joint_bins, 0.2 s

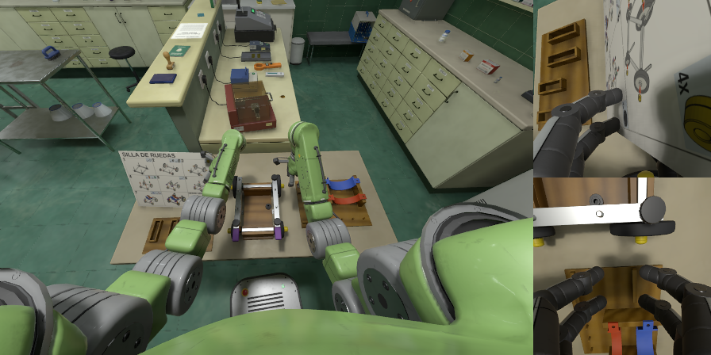R joints -2 -7 57 68 107 162 117, 501 -183 181, 1 -1 -100, 99 -13 1, 37, tips 18 -26 146, 18 26 147, -18 26 147, -18 -26 147. L joints -16 27 31 34 96 137 -60, 576 186 128, -12 57 -81, 92 -24 -30, 0, tips 19 8 146, 18 -6 146, -18 -8 146, -18 6 145. Torso joints 811. Base. Head -8 56. Camera 105 -11 817, 55 -8 -83, -14 -99 0

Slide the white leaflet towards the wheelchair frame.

128 128 128 128 128 128 128 74 128 128 128 128 128 128 128 128 128 128 128 128 128 127 129 128 128 128 128 0 128 134 131 128 120 132 128 119 132 128 135 132 128 128 128 128 128 128
